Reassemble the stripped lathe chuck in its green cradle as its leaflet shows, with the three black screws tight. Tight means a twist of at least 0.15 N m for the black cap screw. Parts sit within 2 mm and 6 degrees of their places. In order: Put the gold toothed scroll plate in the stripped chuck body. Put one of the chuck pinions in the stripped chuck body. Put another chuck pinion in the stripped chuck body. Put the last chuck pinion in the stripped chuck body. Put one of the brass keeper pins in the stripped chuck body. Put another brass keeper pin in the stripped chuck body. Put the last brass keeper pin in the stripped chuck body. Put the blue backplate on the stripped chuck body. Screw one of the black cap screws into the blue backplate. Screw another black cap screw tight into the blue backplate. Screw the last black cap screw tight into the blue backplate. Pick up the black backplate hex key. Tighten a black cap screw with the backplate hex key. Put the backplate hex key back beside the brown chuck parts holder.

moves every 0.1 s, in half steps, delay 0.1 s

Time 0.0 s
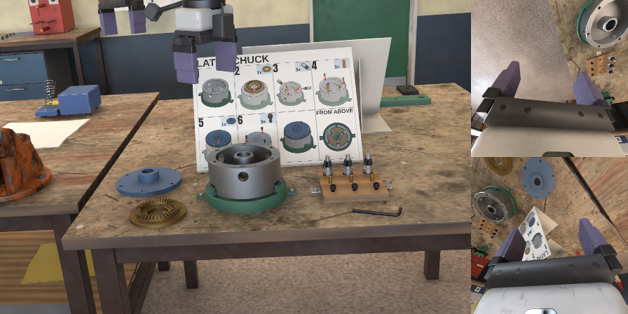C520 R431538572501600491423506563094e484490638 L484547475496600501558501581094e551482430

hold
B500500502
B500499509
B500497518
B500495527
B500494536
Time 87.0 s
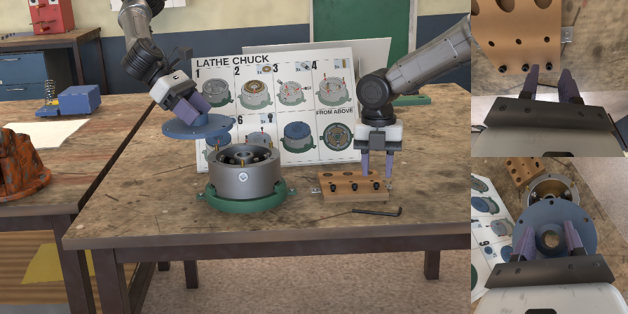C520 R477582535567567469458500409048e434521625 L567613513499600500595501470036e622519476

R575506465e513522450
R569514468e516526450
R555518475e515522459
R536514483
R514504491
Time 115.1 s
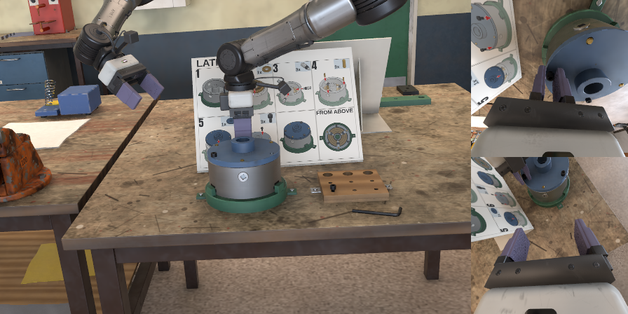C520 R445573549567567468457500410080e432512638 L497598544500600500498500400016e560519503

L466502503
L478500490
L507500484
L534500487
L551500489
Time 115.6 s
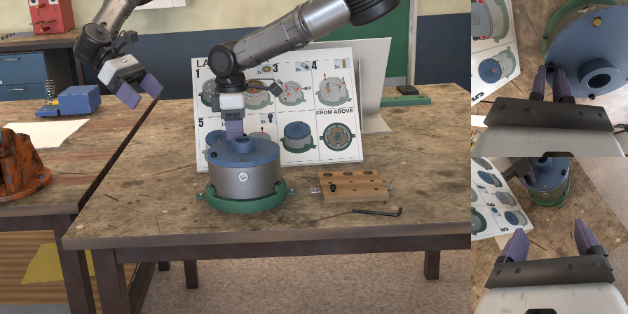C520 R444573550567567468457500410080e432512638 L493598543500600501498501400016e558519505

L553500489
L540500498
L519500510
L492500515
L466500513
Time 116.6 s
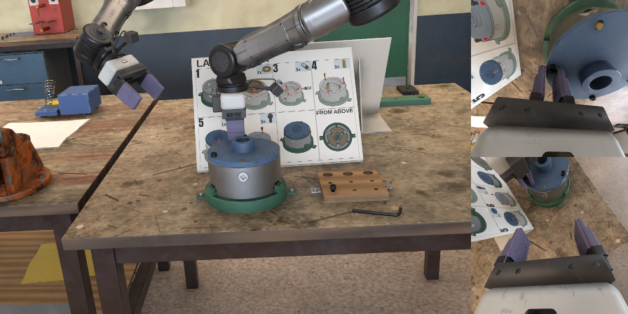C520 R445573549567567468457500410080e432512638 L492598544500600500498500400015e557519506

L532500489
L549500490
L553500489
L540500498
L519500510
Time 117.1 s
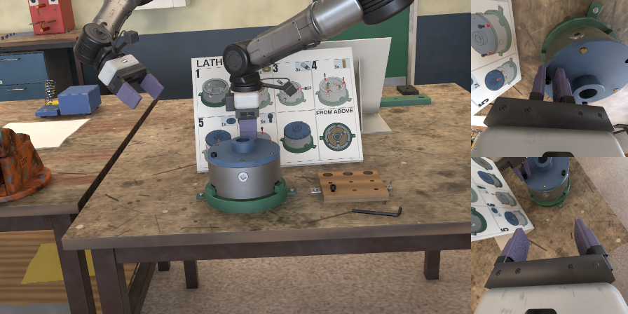C520 R445573549567567468457500410080e432512638 L501598543499600501498501400016e562518500

L493500514
L469502513
L452500509
L448500510
L459498501
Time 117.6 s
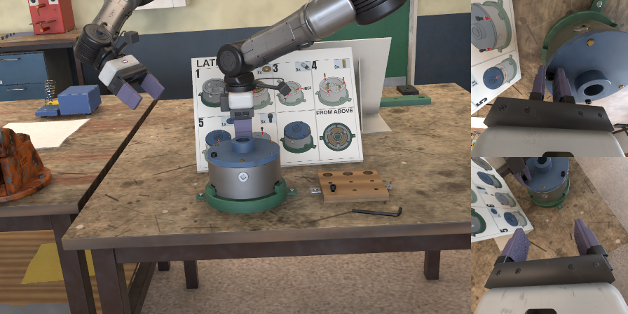C520 R445573549567567468457500410080e432512637 L496598544500600500498500400016e560519503

L480498488
L508500485
L534500487
L549500490
L553502489
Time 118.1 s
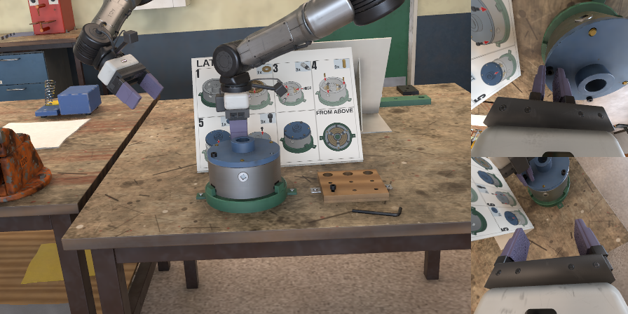C520 R444573550567567468457500410080e432512638 L496598543499600501498501400016e559519503

L540502498
L522500510
L494500515
L469500513
L452502509
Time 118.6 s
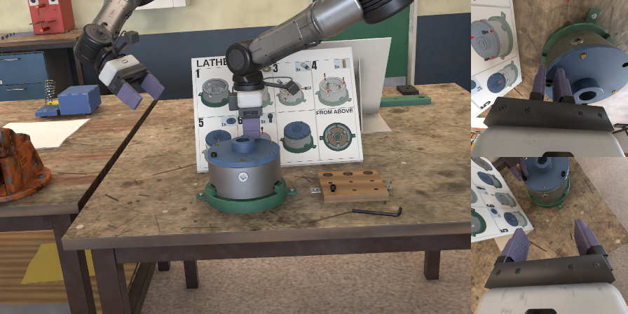C520 R445573549567567468457500410080e432512637 L501598544500600500498500400016e562518500

L444502508
L456502500
L477502488
L504500483
L529500488
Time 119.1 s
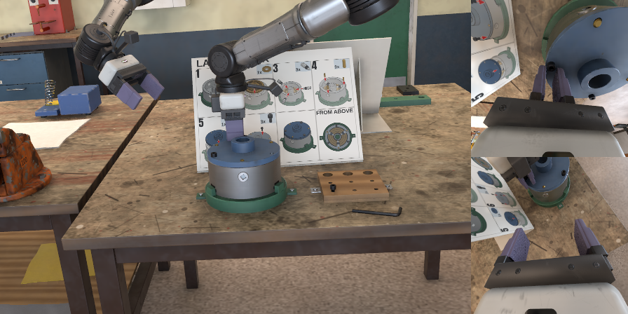C520 R445573549567567468457500410080e432512638 L493598543500600501498501400016e557519506

L535500494
L523502499
L508502504
hold
hold
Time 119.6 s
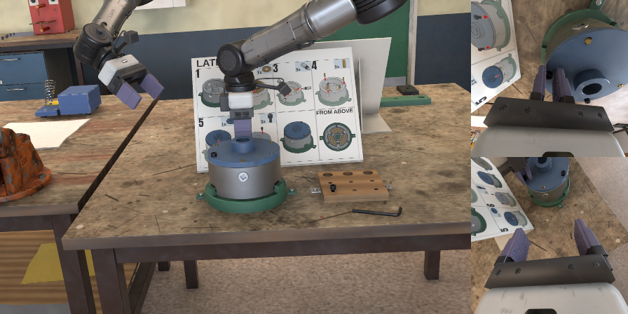C520 R445573549567567468457500410080e432512638 L497598543499600500498500400015e560518502

hold
L500496500500498500521
L502480499500490500500
L506462495500480500500
L529452478500464500500
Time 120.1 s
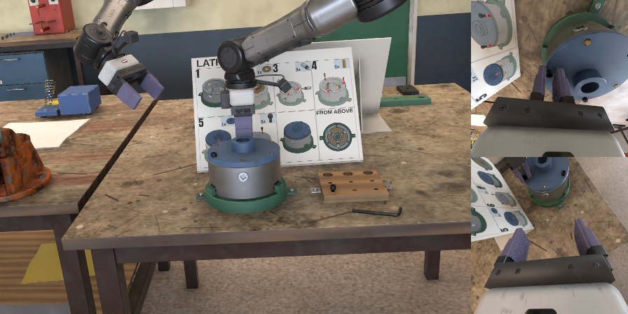C520 R445573549567567468457500410080e432512638 L498595543499600500503500400015e560517502

L557452462500450500500
L581470447502446499500e576488436
L592490441502448499500e593500437
L597500439500448500500
L599500438500448500500
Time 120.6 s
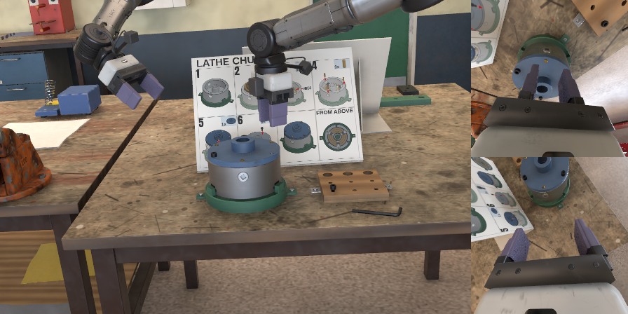C520 R445573549567567468457500410080e432512638 L517587531499600500548501412036e577513487

L596506437500448497500
L593516440500446497500
L578544450500442500500
L558574464500440500500
L533592480500446500500
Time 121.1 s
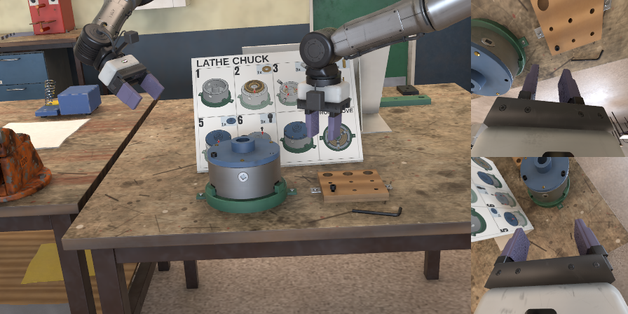C520 R445573549567567468457500410080e432512638 L541594515499600500586501449036e605515477

L510590494500456500500
L500572500500468500500
L498548501500478500500
L500522500
L500506497
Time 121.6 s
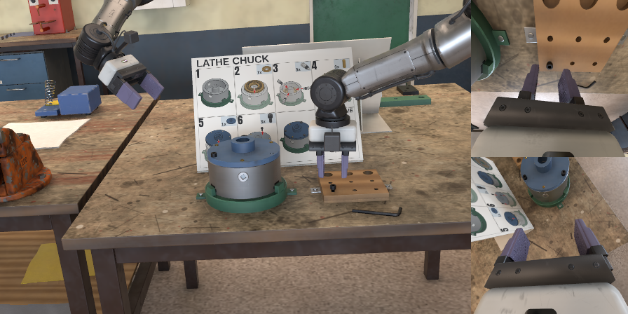C520 R445573549567567468457500410080e432512638 L543613514500600500598501480036e610529482

hold
hold
L500514500
L500528500500500500464
L500532500
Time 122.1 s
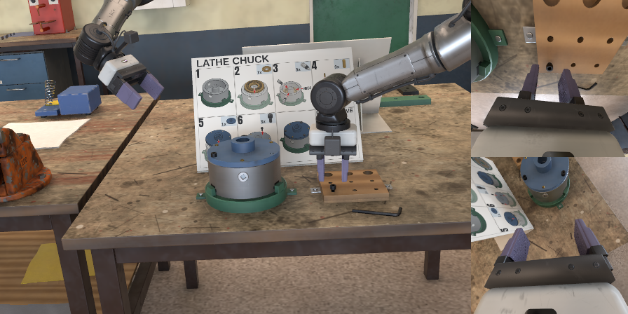C520 R445573549567567468457500410080e432512638 L543615513499600500598501480036e610531482

L500528500
L500516500
hold
hold
L500500500
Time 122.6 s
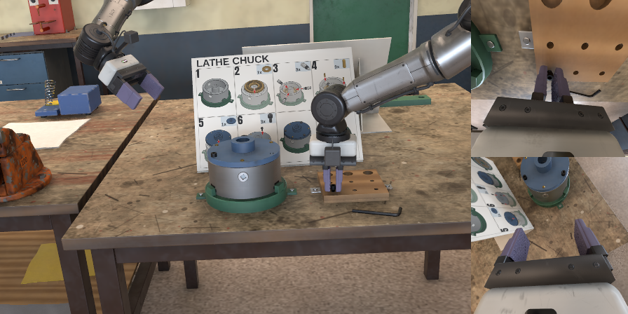C520 R445573549567567468457500410080e432512638 L543620513499600500598501480012e609534484

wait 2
L500484500
L500468500
L499462498
L500462500500498500500
L498454501500490500500
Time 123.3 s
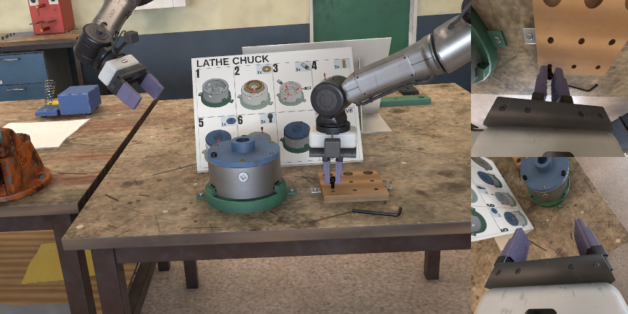C520 R445573549567567468457500410080e432512638 L543614513499600500598501480011e610531483

L496446501500478500500
L492428499500460500500
L487412500499446498500
L480414501502438499500e494474490
L471430503502434499500e482482494
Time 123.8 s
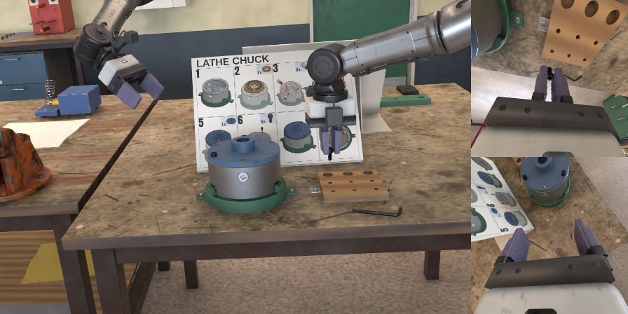C520 R445573549567567468457500410080e432512638 L542596513499600499600501509011e612525479

L461450504500434500500
L454468505500434500500
L450482506500434500500
L444494505500432500500
L441502505500432500500
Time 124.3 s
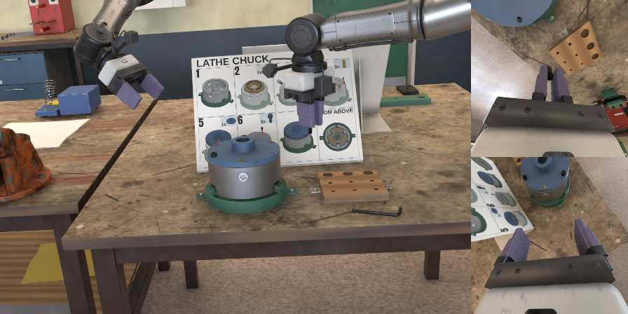C520 R445573549567567468457500410080e432512638 L531584514500600500575500566011e604524480

L441508505500434500500
L441518505498436501500
L443530504498442501500
L459538504500460500500
L479538502498480501500
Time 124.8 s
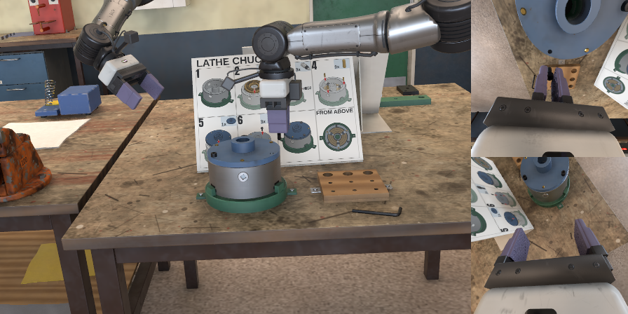C520 R445573549567567468457500410080e432512638 L515587516501600500522500597011e591532488

L493524501498492501500
hold
hold
hold
hold
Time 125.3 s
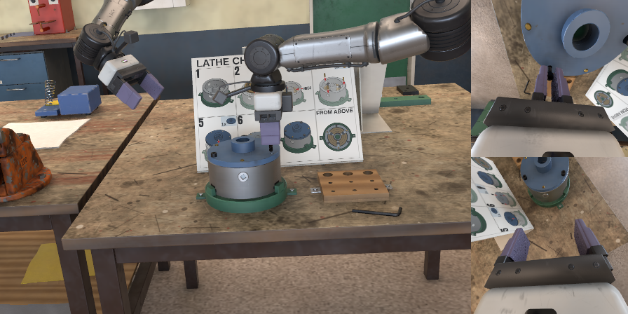C520 R445573549567567468457500410080e432512638 L512593516500600499513501599011e588534491

L501504502
L501508502
L501512502
L500512500
L500510500
L500510500
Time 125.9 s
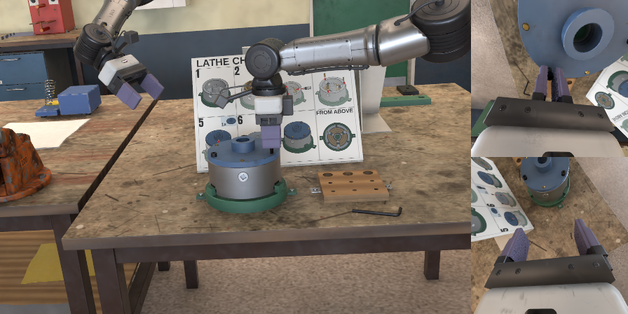C520 R445573549567567468457500410080e432512638 L512595516500600499513501599011e588535492

L500512500
L500510500500508500500
L500506500500546500500
L500502500500586500500
L500502500500604500500
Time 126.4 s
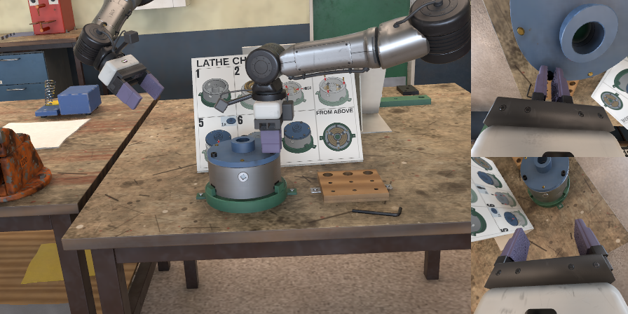C520 R445573549567567468457500410080e432512638 L512597516500600499527501596011e588535492

L500502500500608500500
L500502500500608500500
L501502502500608500500
L501502502500608500500
L501502502500606500500
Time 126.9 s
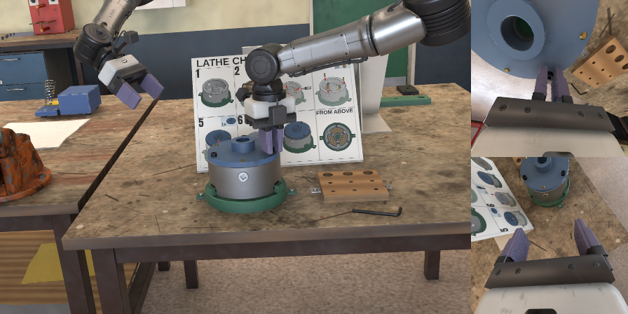C520 R445573549567567468457500410080e432512638 L512597516500600499596501527011e585527488

L501502502500606500500
L501502502500606500500
L501502502500608500500
L503502500500608500500
L504502502500608500500
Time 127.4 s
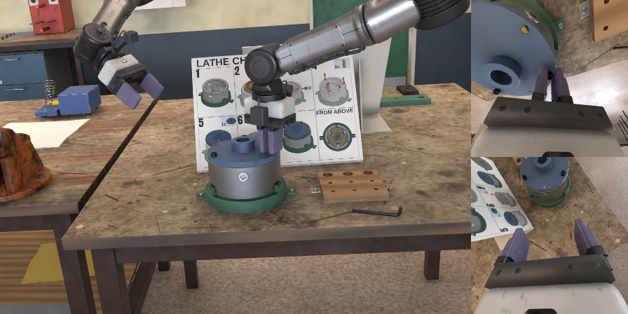C520 R445573549567567468457500410080e432512638 L511597516499600500573501432011e581520487

L503502500500600500500
L503502500500562500500
hold
hold
hold
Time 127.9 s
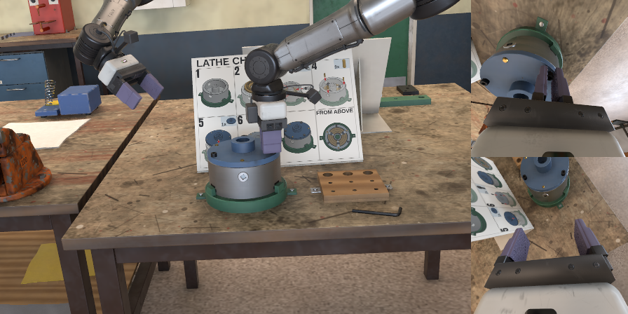C520 R445573549567567468457500410080e432512638 L511597516499600501513501401011e579516486

L502500499500500500500
hold
hold
hold
L500500500500500500500
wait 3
L502500499500500500510
L500500500500500500505
hold
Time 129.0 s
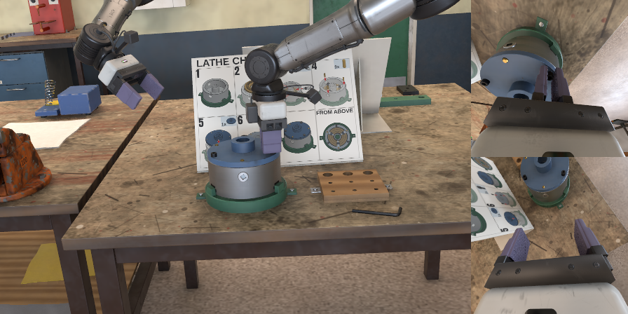C520 R445573549567567468457500410080e432512638 L511597516499600500512501401011e579516486

hold
L500500500
hold
hold
L501502507
L496504511499498498500
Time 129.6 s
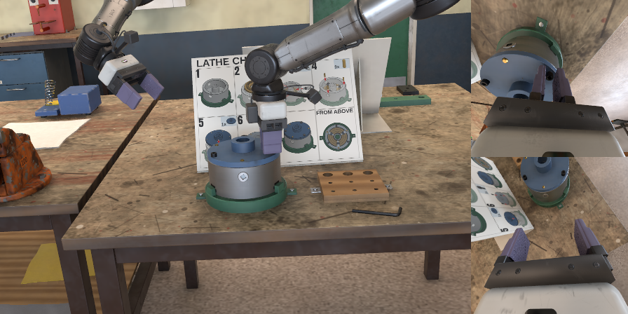C520 R445573549567567468457500410080e432512638 L511597516499600500512501401016e579516486

L477504507
L463504500
L471502490
L494500484
L524500488501500502500
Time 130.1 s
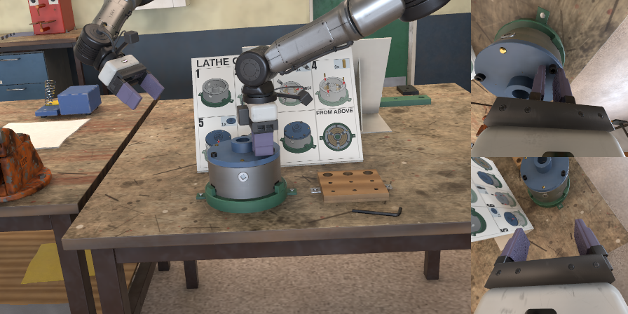C520 R445573549567567468457500410080e432512638 L507598516500600500513500401016e575516489

L541498496
L551500499
L547500500
L529500510
L506500516
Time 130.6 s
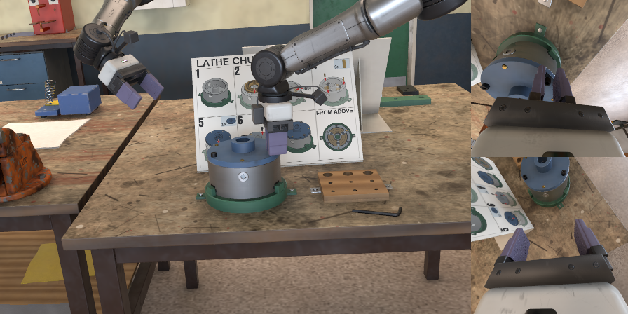C520 R445573549567567468457500410080e432512638 L515598516499600501513501401017e583516485

L478500511
L459500501
L449500501
L452498499
L471498490
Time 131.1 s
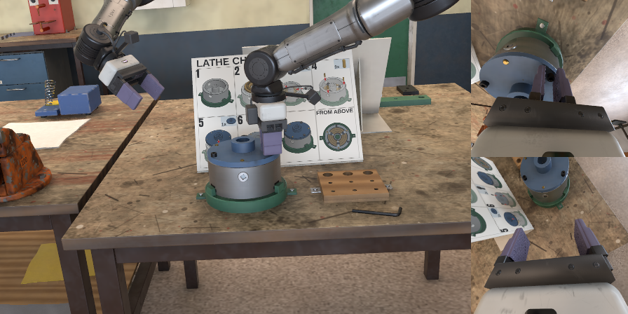C520 R445573549567567468457500410080e432512638 L510598517500600500513500401017e578516488

L494498484
L521500488
L541500496
L553500497
L550500500
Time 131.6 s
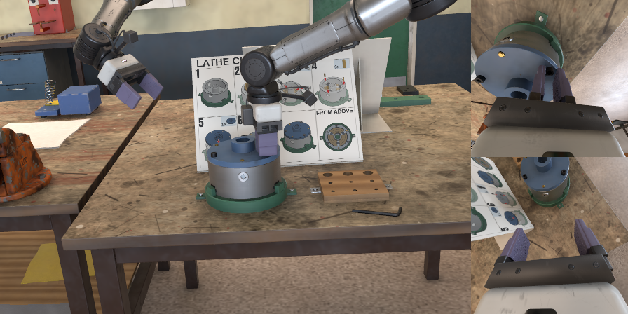C520 R444573550567567468457500410080e432512638 L510598516499600501513501401017e579516487

L529500510
L504500515
L478500511
L460500502
L449500501
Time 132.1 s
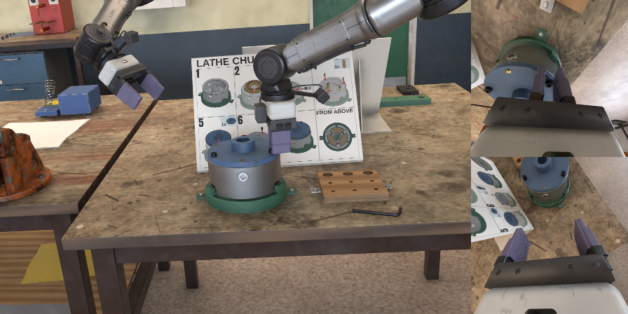C520 R445573549567567468457500410080e432512638 L515598517500600500513500401017e581516485

L451500497
L471500490
L494500484
L522500486
L541500496
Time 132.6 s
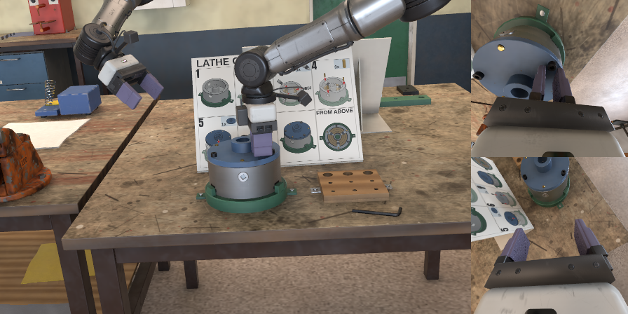C520 R444573549567567468457500410080e432512638 L507598515500600500513500401017e576516489

L554500499
L551500502
L531500508
L504500515
L478500511
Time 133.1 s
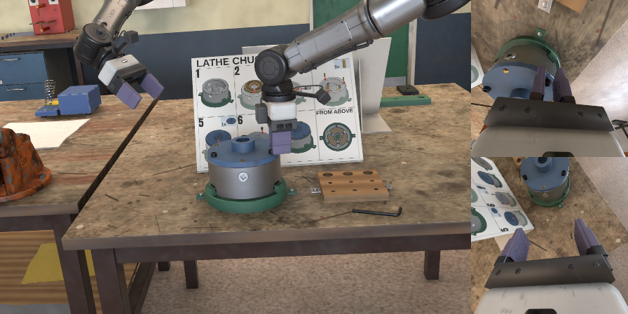C520 R445573549567567468457500410080e432512638 L517598517499600500513501401016e583516484

L459500504
L446500501
L448500497
L468500490
L493498482
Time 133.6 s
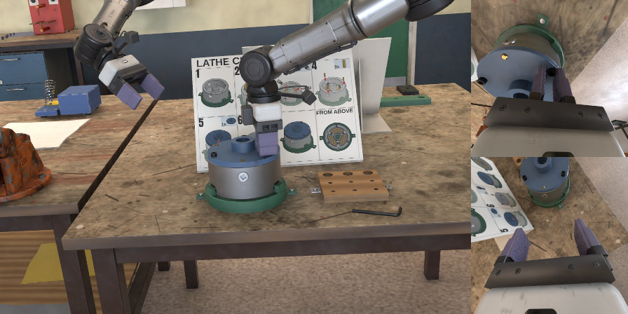C520 R445573549567567468457500410080e432512638 L508598516501600500513500401017e576516489

L522498486
L537500497
L530500501
L515502506
hold
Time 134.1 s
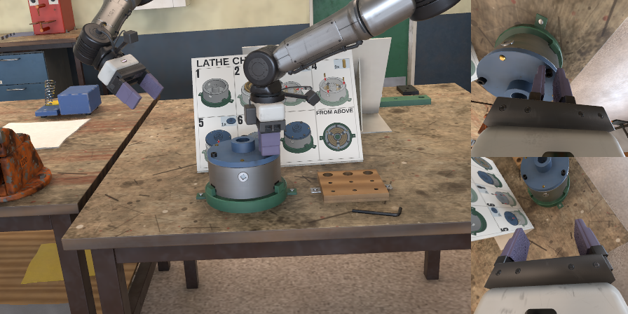C520 R444573549567567468457500410080e432512638 L511598516498600501513501401017e579516487

hold
L501500502
hold
L500494500500496500514
L502478499500480500500
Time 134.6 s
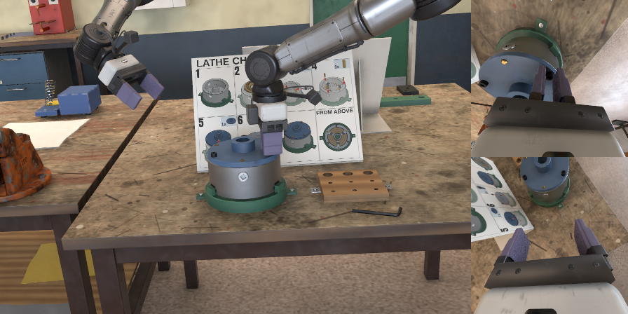C520 R445573549567567468457500410080e432512638 L512598516499600500513500401016e579516487

L509464495500460500500
L522460489500446500500
L539466481502436499500
L549478474502432499500
L558488469500432500500
